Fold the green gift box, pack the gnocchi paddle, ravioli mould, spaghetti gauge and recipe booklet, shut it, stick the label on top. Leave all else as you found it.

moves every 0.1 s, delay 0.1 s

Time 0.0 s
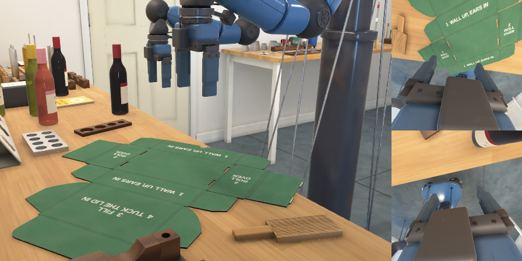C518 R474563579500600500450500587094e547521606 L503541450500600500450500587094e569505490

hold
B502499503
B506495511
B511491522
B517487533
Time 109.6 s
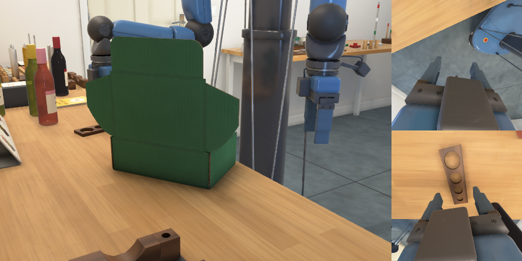C518 R437575541500600500432500573076e506521580 L567565450500600500501500600072e591522525

R492531495
R494533495
R497527497
R499515500
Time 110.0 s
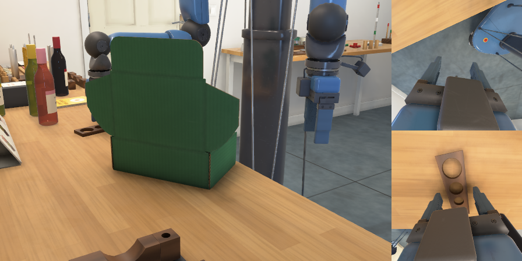C518 R434587540501600500431500572076e504521579 L567565450500600500501500600072e591522525

R500504501
hold
R500500500500500500466
hold
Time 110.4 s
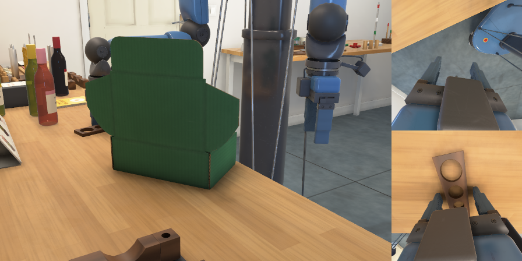C518 R434590540500600500431500572076e503521579 L567565450499600500501500600072e590522525

hold
R500499500
hold
hold
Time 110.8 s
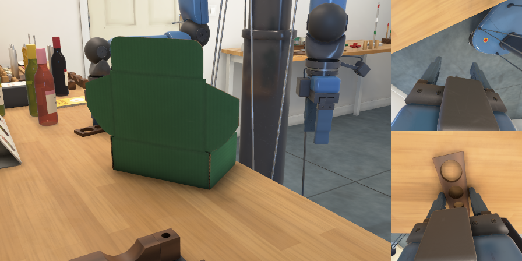C518 R434590540500600500431500572053e503521579 L567565450500600500501500600072e591522525

hold
hold
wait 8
R505483495500502500500
R510468488500506500500
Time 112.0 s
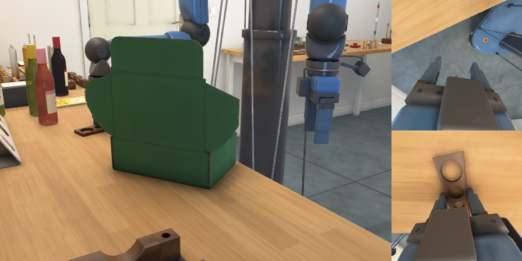C518 R434590540500600500431500572051e503521579 L567565450500600500501500600072e591522525

R517467479500511500500 L501499500
R524472471500515500500
R526477467499516500500
R526481466499516499500
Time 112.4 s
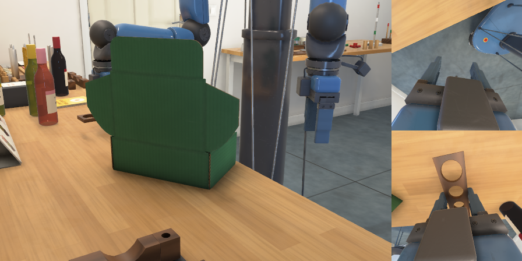C518 R441576531499600501443499582051e503521581 L567565450500600500501500600072e590522525

R526483466500517499500
R526485466500517499500
R527487465499517499500
R528488465499517499500
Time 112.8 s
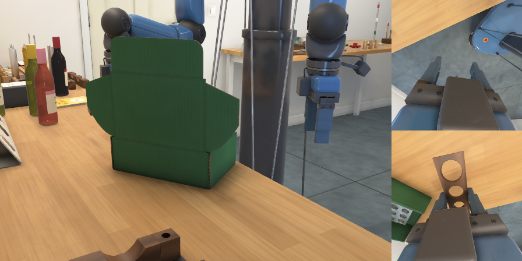C518 R453568516500600500466499594051e499522580 L567565450500600500501500600072e590522525

R529490465500517500500
R529492466500517500500
R529493465499517499500
R530494465499517499500
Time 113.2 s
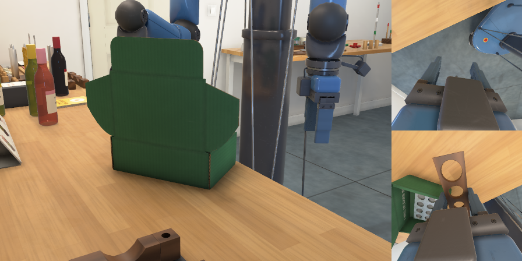C518 R465564501499600500491500600051e494522573 L567565450500600500501500600072e590522525

R531495465500517499500
R531496465500517499500
R531497465499516500500
R531498465499516500500
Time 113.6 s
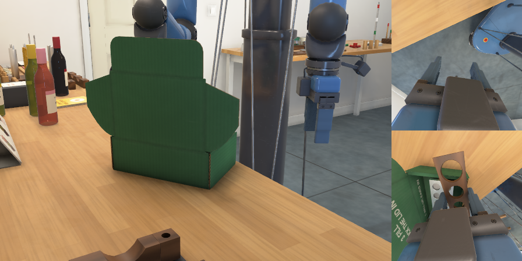C518 R479562485500600501518499598051e492521561 L567565450500600500501500600072e590522525

R530498467500516499500
R527498471500514499500
R516499483499509500500
R505499495
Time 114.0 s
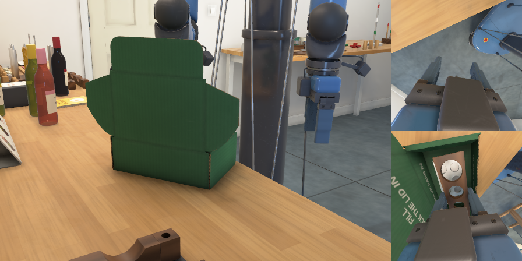C518 R492561470500600501540499591051e494518548 L567565450500600500501500600072e591522525

hold
R499500501
hold
hold
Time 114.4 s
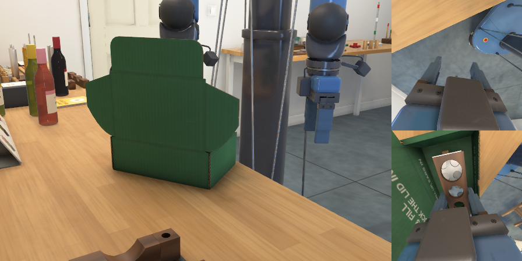C518 R493561469500600500543500590051e494518548 L567565450500600500501500600072e590522525

hold
L500500500
R500501499
R497513495
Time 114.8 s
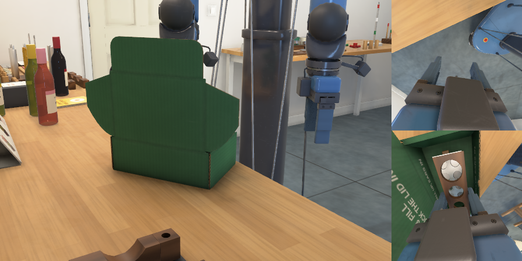C518 R493561469500600500543500590051e494518548 L567565450500600500501500600072e590522525

R495526490
R496532492
R499532497
R500531500
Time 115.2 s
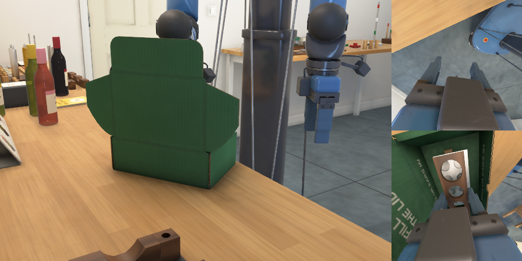C518 R492571466500600500543500590051e494518546 L567565450500600500501500600072e591522525

R500528501500500500517
R500516501
R500504500
hold
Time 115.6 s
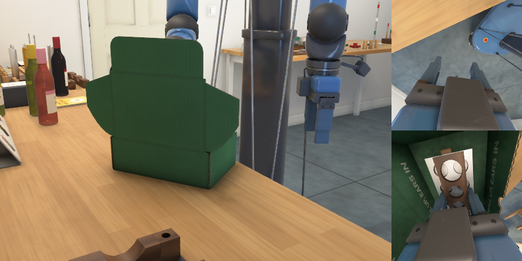C518 R492582466500600500543500590051e494517545 L567565450500600500501500600072e591522525

hold
hold
hold
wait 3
R498481501499500500500 L500488499496500501500
